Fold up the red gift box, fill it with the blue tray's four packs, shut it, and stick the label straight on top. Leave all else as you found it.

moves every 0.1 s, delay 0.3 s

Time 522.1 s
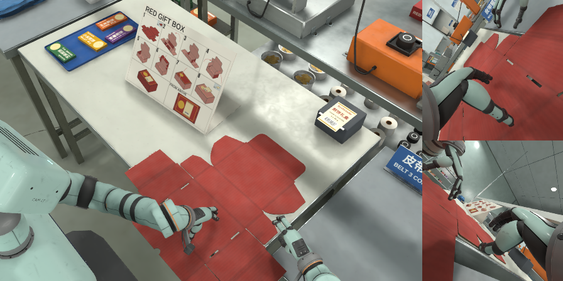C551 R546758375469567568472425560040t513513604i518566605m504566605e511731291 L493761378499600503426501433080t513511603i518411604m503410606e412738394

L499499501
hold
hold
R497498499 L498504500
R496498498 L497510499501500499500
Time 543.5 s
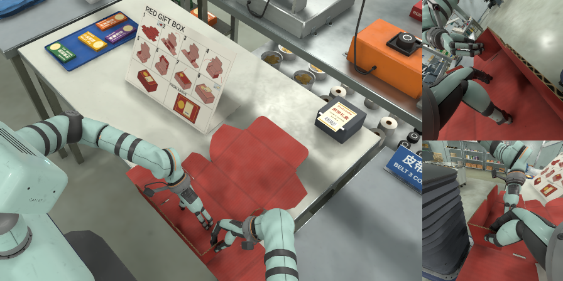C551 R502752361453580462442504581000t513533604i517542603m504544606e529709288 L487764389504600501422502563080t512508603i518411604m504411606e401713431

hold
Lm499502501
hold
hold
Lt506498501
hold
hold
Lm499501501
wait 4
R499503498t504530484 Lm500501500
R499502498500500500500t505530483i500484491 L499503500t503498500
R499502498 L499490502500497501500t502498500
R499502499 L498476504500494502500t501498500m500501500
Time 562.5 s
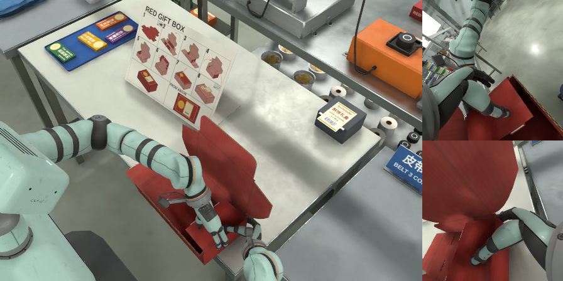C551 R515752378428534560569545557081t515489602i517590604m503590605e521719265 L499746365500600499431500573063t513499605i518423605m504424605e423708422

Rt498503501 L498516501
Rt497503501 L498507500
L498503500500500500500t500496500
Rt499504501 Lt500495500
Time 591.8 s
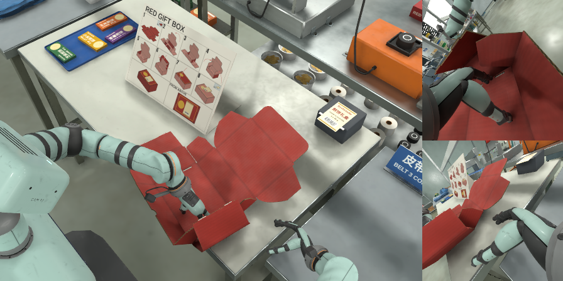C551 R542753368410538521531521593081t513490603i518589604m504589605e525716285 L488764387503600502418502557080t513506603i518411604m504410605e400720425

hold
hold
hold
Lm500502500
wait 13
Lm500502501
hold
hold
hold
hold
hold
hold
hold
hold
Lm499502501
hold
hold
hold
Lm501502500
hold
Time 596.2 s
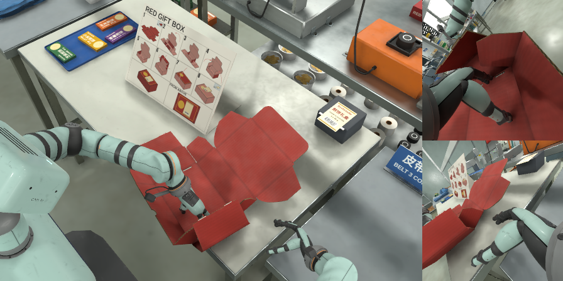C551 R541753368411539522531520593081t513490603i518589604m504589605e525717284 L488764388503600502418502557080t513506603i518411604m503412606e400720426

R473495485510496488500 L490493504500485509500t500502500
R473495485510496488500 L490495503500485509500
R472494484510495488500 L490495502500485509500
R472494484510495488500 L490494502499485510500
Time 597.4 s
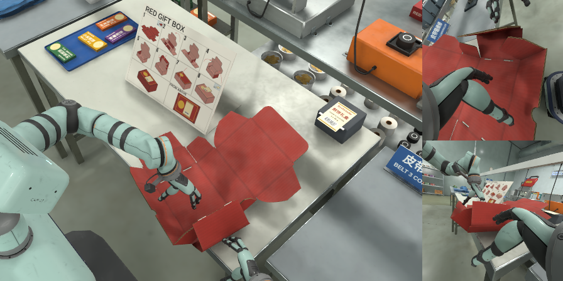C551 R507750349439572533508464593081t513490603i518589604m504589605e505727247 L475753395469595492405469502080t513510603i518411604m503411605e401705435

R472503493509495487500 L489495503500485509500
R472506495509496487500 L490495503500486509500
R472508498509496487500 L490495503500486509500
R472511501508495487500 L490498503499486509500
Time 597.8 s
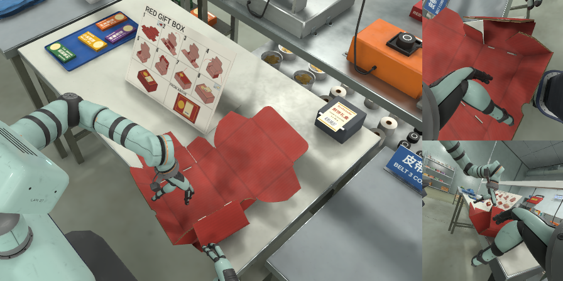C551 R496750345451578540493451587081t513490603i518589604m504589605e495730240 L470751396458589483413455481080t513510603i518411604m503411605e403701436

R472514503508495487500 L491504503499487508500
R472516508507496487500 L494509503500490506500
R473517514506496489500 L497515502
R476514520504497492500e480515519 L499517500
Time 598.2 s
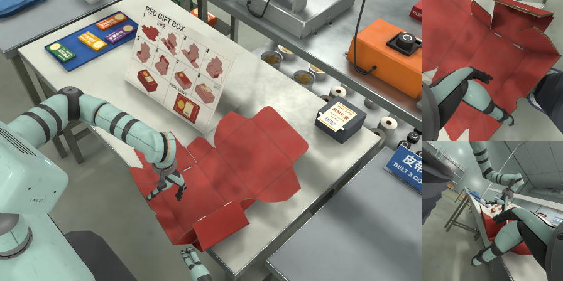C551 R485754344463580547479444580081t513490603i518589604m504589605e482735238 L466750397452584474424445465080t513510603i518411604m503411605e404696438

R481507524502498496500e487515523 L499515499
R489501523 L498510499
R501497516500501500500
R510493510 Lm500497501
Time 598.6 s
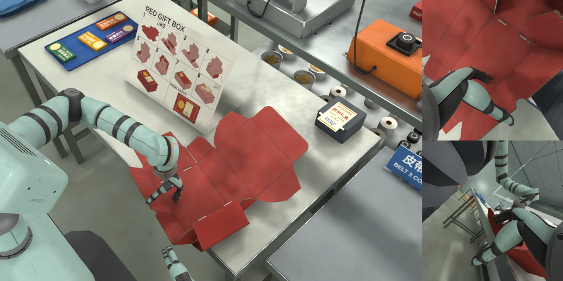C551 R473762351475581554463441572081t513490603i518589604m504589605e471741243 L464756398449580467433440457080t513510603i518411604m503411605e404698437

R512491507500502500500 Li500498499m500496500
R512490507 Lm500495500
R512491508500502500500 Li500497499
R512493508500503500500m498499500 Lm500494501
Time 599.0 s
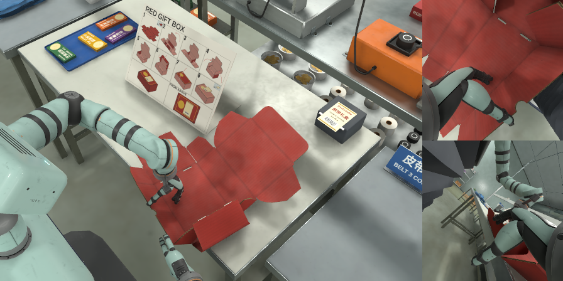C551 R472761358476580554462441571081t513490603i518589604m504589605e472744250 L464758398451581468432442456080t513510603i518412605m503413605e404700436

R512494508500503500500 Li500496498m500493500
R511496507500502500500 L497504499m500493500
R510497507500502500500m497499500 Li500497499m500492500
R508498505 Li500497499m500491500
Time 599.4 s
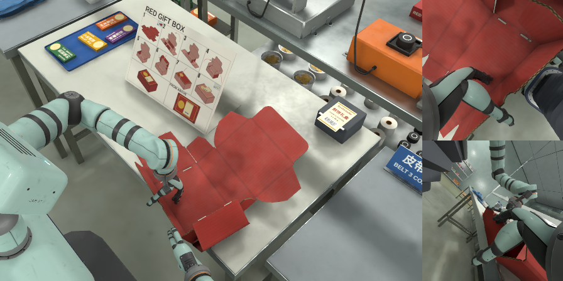C551 R478758362478580555465441572081t513490603i518589604m505590605e476744253 L464758398451581469431442456080t513510603i518412605m503413605e404700436

R504499503
Rm497498500 Lm500490499
Lm500489499
Rm497498501
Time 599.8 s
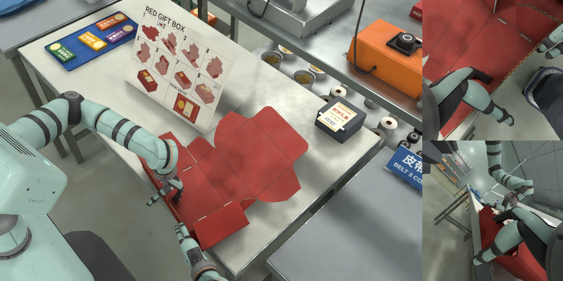C551 R482757364479580556466440573081t513490603i518589604m504590605e479745256 L464758398451581469431442456080t513510603i518412605m503414606e404700436

Lm500488498
hold
Lm500487498
hold
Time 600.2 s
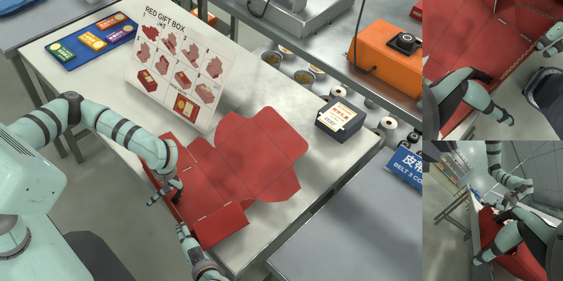C551 R482757365479580556466440573081t513490603i518589604m503590605e480745256 L464757398451581469431442456080t513510603i518411604m504413606e404700436

Lm500486498
Rm498498500
Lm500485497
hold
Lm500484497
hold
Rm499498500
Lm500483496
Li501500500
Li501500500m500482496
Rm499499501 L498505499i500501500
Lm500482496
Lm500481495
hold
Lm500480495
hold
Rm498499500 Lm500480495
Lt501495501
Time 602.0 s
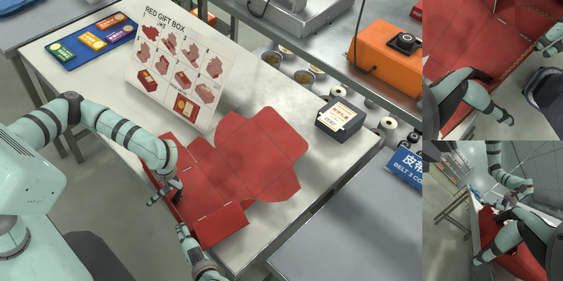C551 R482757364479580556466440573081t513490603i518589604m504589606e480745256 L464757398451581469432442456080t513510603i518411604m503412605e404699436

Lt502484502m500479495
Lt503474502
Lt503468500
Lt503468496
Rm499499499 Lt503473494
Lt503478493
Rm499500500 Lt502486496
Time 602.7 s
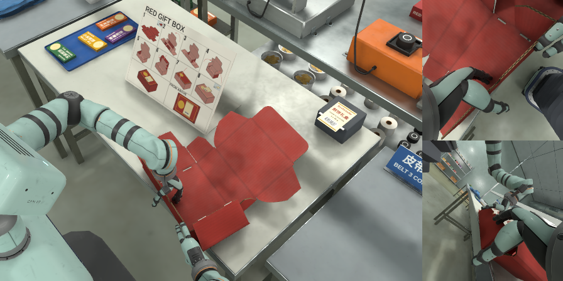C551 R482757364479580556466440573081t513490603i518589604m503589606e480745256 L464757398451581469431442456062t516486606i518411604m503412606e404699436

Lt501491497
Lt500490497
Lt499489495
Lt499488493
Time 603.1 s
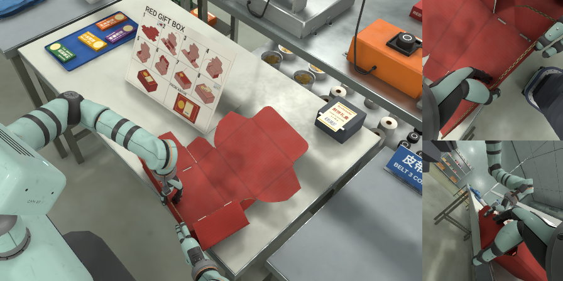C551 R482757364479580556466441573081t513490603i518589604m503589605e480745256 L464757397451581469431442456033t520457600i518411604m503412606e404699436

Rm501500500 Lt498492494
Lt497496496
hold
hold
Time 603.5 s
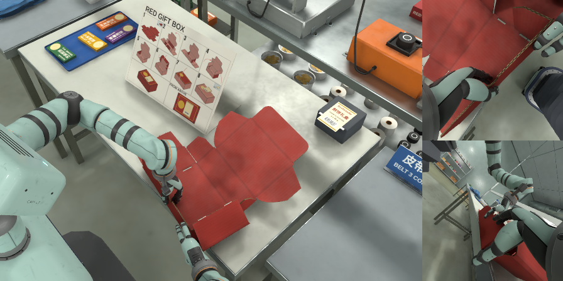C551 R482757364479580556466441573081t513490603i518589604m502589605e480745256 L464757397451582469431442456028t519452599i518411604m503411606e404699436

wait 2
Lt498500501
hold
Lt498499499
Lt499496497
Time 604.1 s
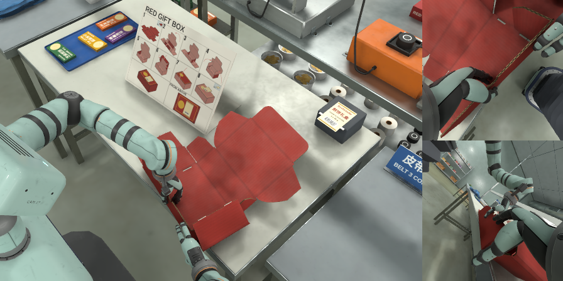C551 R482757364479580556466440573081t513490603i518589604m503589605e479745256 L464757397451582469431442456029t517452598i518411604m503411606e404699436

hold
Lt500496497
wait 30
R503498485499501501500e496497487
R507496471499501503500e495491473
R509492468497503508500e500487470
R510487471495505513500e504485473
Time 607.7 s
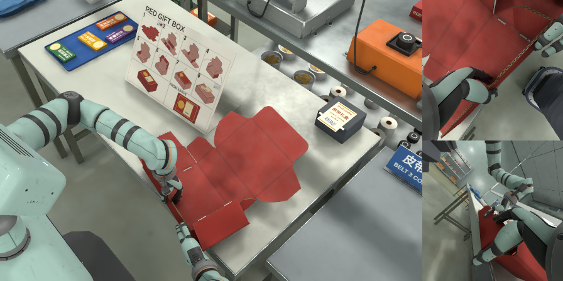C551 R482757364479580556466440573081t513490603i518589604m503589605e480745256 L464757397451582469431442456030t515454598i518411604m503411606e404699436

R512487477494505515500e508486478
R515489483493505516500e511487484
R519493488493506516500
R522496493493506515500
